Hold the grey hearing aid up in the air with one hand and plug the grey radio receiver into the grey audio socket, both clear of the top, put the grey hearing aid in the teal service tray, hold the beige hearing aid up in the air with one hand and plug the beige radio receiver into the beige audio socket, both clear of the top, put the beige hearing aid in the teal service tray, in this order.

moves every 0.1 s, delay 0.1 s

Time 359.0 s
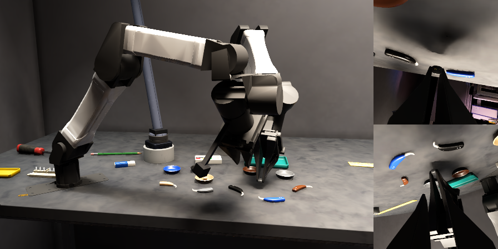C510 R536552418543566562418500557024 L546571433462568437587503451011

L499513500
L500510501
L500508502
hold
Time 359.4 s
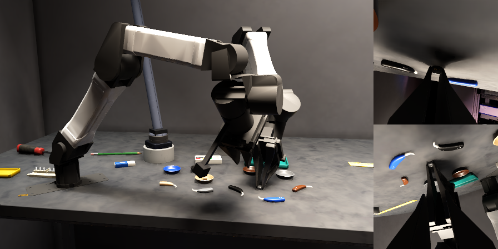C510 R536552418543566562418500557024 L546574432460566437585501447011

hold
R500502500500499501495 L499508506503500500513
hold
R501501501 L501508506503500500500
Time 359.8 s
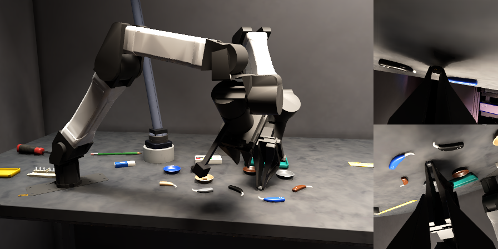C510 R535552418543566562418500557019 L546574431459565436585501447018

hold
hold
R501503501 L501502504
R503505503 L501491504
